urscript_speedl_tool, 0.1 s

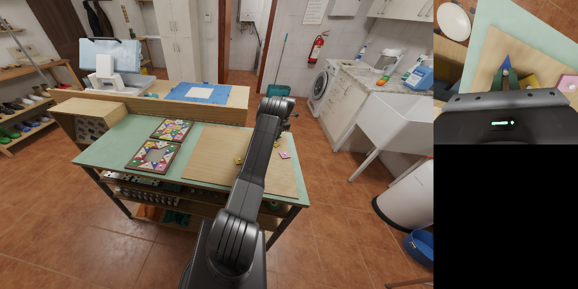R 400 633 794, 0 100 0, 32 0 -95, 12. Base. Head 11 42. Camera 666, 0 67 74, 100 0 0

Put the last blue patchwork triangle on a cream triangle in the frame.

speedl(in_tool([-0.038, -0.012, -0.122, -0.01, -0.02, -0.09]), a=5)
rq_move(255)
set_base([0.000, 0.000, 0.00])
set_head([0.00, 0.00])
